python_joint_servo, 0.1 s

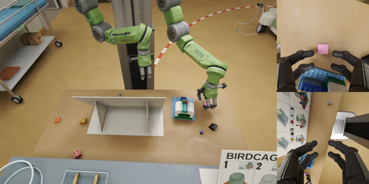R joints -46 -27 45 91 125 142 -13, 297 28 175, 0 0 -100, -100 -7 0, 28, tips 18 -22 147, 18 22 146, -18 22 147, -18 -22 147. L joints 25 -4 26 61 149 101 -51, 432 359 26, 0 0 -100, 100 8 0, 41, tips 19 29 131, 18 -29 131, -18 -29 131, -18 29 131. Torso joints 809. Base. Camera 1014 -28 802, -68 1 -73, 9 99 -7
right.servo_j([-0.804, -0.464, 0.788, 1.594, 2.181, 2.472, -0.231])
right.gripper.move(0.028)
right.move_thumb(0.018, -0.022, 0.147)
right.move_index(0.018, 0.022, 0.146)
right.move_middle(-0.018, 0.022, 0.147)
right.move_ring(-0.018, -0.022, 0.147)
left.servo_j([0.430, -0.065, 0.461, 1.068, 2.594, 1.766, -0.895])
left.gripper.move(0.041)
left.move_thumb(0.019, 0.029, 0.131)
left.move_index(0.018, -0.029, 0.131)
left.move_middle(-0.018, -0.029, 0.131)
left.move_ring(-0.018, 0.029, 0.131)
torso.move(0.809)
base.move(0.000, 0.000, 0.000)

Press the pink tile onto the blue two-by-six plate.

left.servo_j([0.427, -0.023, 0.406, 1.020, 2.629, 1.686, -0.849])
left.gripper.move(0.042)
left.move_thumb(0.019, 0.030, 0.131)
